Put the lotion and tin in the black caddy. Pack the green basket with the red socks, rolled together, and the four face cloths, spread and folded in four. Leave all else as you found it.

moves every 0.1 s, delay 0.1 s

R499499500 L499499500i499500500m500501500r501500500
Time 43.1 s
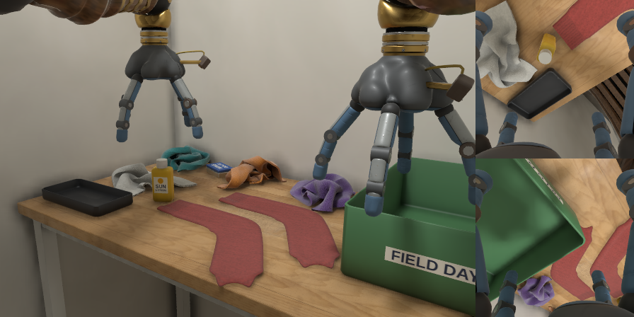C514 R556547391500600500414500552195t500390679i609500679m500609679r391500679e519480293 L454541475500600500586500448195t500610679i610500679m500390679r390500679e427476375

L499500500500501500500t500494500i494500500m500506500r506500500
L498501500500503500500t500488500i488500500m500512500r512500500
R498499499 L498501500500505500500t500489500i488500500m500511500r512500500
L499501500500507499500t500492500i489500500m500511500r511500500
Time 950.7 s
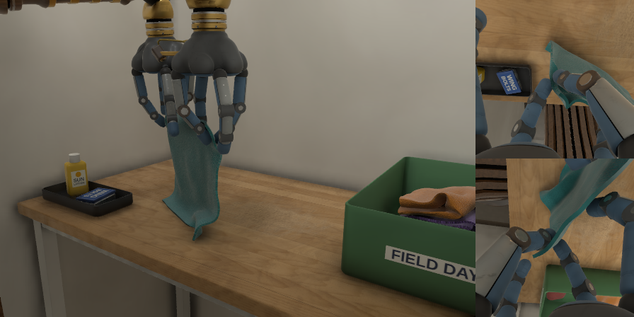C514 R488538429500600502595499532001t500490679i568500679m499511678r430500679e473465323 L460537476504600507597495524002t500510680i616500677m505488679r371500671e374466407

R513513506499500501500 L512513506
R513513506500500501500 L511513507
R513514506500500501500 L511514507
R512514506500500501500 L512514507
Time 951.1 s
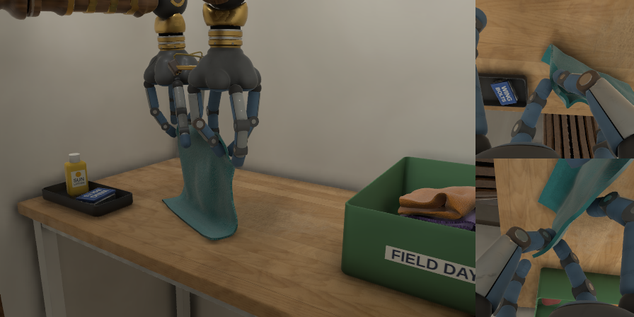C514 R494544432499600501595501532001t500490679i568500679m499511678r430500679e475466328 L466544479504600507597495524003t500510680i616500677m504488679r371500671e383466407

R512513506500500501500 L511513507
R513513507500500501500 L511513507
R513514507500500501500 L512513507
R513514507500500501500 L512513506
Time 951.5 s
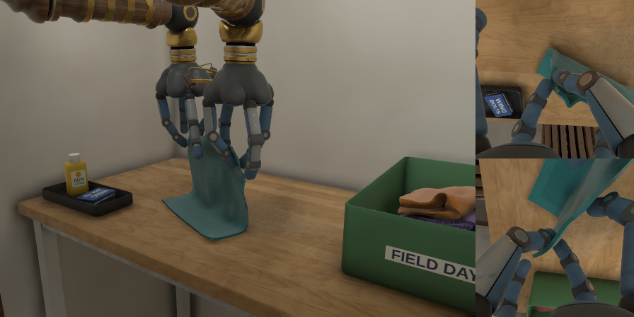C514 R500551435497600500595503532001t500490679i568500679m499511678r430500679e478466333 L471551483504600507597495524003t500510680i616500677m504488680r371500671e392466407

R512513506500500501500 L511513506
R512512506500500501500 L511513507
R512513506499500501500 L511513507
R512513507 L512513506
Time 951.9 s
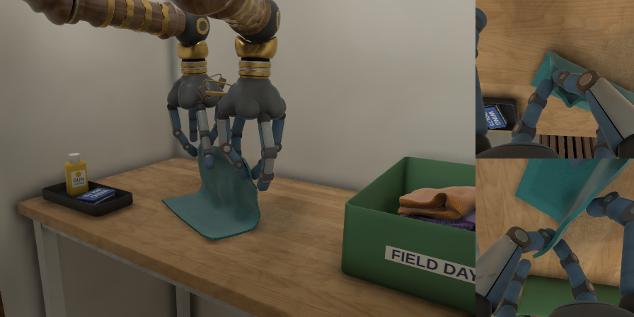C514 R505557438495600499594505533001t500490679i568500679m499511678r430500679e481467339 L477557486504600507597495524003t500510680i616500677m503488680r371500671e402464408

R512513507500500501500 L512513506e526492504
R512513507500500501500 L511512507
R513513506 L512512506
R513513507500500501500 L512513507
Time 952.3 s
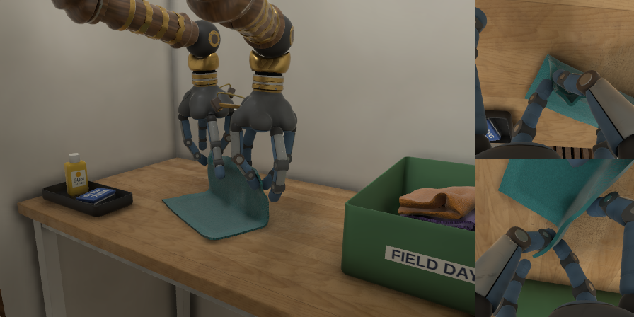C514 R511564442493600498594507532001t500490679i568500679m499511678r430500679e484466346 L483563490504600507597495524003t500510680i616500677m503488680r371500671e413461410

R512513507 L512512508
R512512508 L512512508
R513511507500500500500 L512512507
R513511507 L512512507
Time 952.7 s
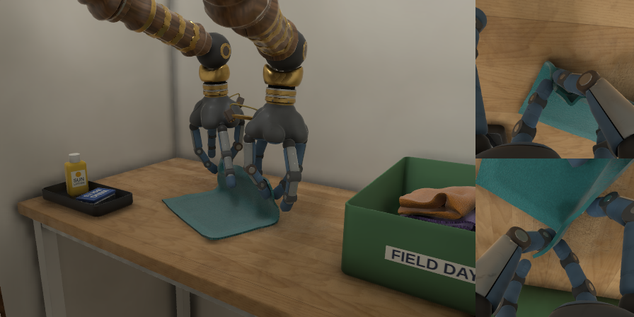C514 R516569445492600498594508532001t500490679i568500679m499511678r430500679e488465354 L488569493504600507597495524003t500510680i616500677m503488680r371500671e423456415

R513512507500500500500 L512512507
R511512506 L511511506
R510510506 L510509506
R507507504 L507506504
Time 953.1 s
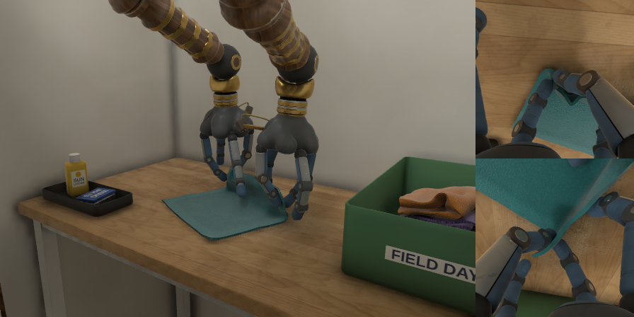C514 R523576449491600497594509533001t500490679i568500679m499511678r430500679e493463361 L494576497504600508597495524003t500510680i616500677m503488680r371500671e431450424

R504504502 L504503502500500499500
R502501501 L501501501
hold
R499499499500500500500
